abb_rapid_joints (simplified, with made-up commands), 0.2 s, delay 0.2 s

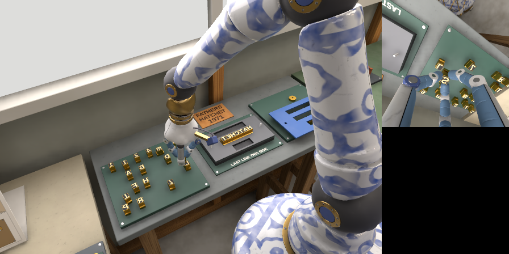R joints 19 19 19 122 -7 36 -63, 454 -4 68, 7 4 -100, 38 92 6, 15, tips 0 -14 146, 14 7 147, -15 8 147. Torso joints 528. Base. Camera 89 346 665, 49 -53 -69, -78 -63 -6
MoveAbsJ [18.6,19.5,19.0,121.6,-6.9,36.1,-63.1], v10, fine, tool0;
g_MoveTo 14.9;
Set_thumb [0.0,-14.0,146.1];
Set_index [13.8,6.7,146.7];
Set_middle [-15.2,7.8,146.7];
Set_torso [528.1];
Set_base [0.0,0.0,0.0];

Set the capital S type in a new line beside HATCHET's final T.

MoveAbsJ [29.3,18.9,16.6,122.3,-6.3,33.8,-75.2], v300, fine, tool0;
g_MoveTo 0.2;
Set_thumb [0.0,-6.6,142.9];
Set_index [1.1,1.2,140.1];
Set_middle [-2.6,2.3,140.1];
Set_base [-0.1,0.2,0.0];
